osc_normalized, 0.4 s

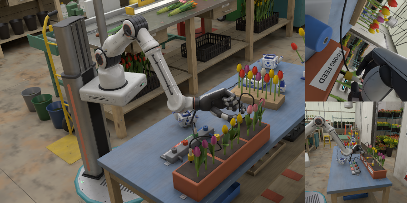R 846 -172 145, 94 -33 -12, 34 94 8, 11, tips 24 44 154, 25 90 156, 9 61 104, -14 58 89, -31 56 80. Base. Camera 1178 -1551 997, -43 77 -47, 89 44 -11

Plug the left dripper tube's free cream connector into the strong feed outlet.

[-0.216, 0.060, 0.130, 0.003, 0.030, 0.057, 0.84, 0.000, 0.000, 0.000, -0.002, -0.008, -0.001, 0.002, 0.004, 0.009, 0.000, -0.001, 0.014, 0.004, -0.001, 0.011, 0.000, 0.000, 0.000]
